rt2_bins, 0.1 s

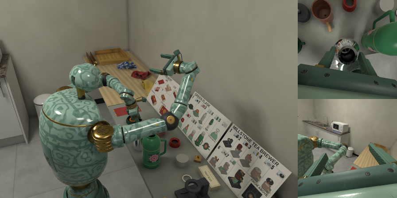R 509 -83 1392, -29 96 -7, 88 29 38, 110. L 431 -11 982, 28 -19 -94, -58 -81 0, 60. Base. Camera -289 -1048 1908, 52 68 -51, 80 -60 1

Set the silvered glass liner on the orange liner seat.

0 128 128 128 128 128 128 0 128 127 127 128 128 128 137 128 128 128
